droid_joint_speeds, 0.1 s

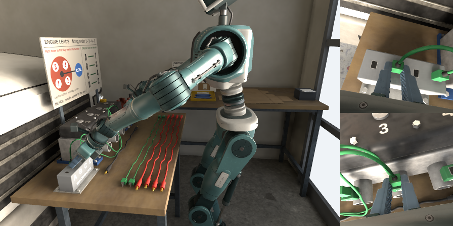R joints 55 18 -81 98 13 -82 80, 527 -20 137, 70 0 -71, -1 -100 0, 17. L joints 63 62 -96 90 27 -29 69, 571 372 88, 71 -1 -71, -1 -100 1, 17. Torso joints 447. Base. Camera 117 1041 512, 13 -94 -31, -99 -13 -2

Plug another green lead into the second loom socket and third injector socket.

[0.00, 0.00, 0.00, 0.00, 0.00, 0.00, 0.00, 1.00, -0.01, 0.00, 0.00, 0.00, -0.01, 0.00, 0.01, 1.00, 0.002, 0.000, 0.000, 0.00]
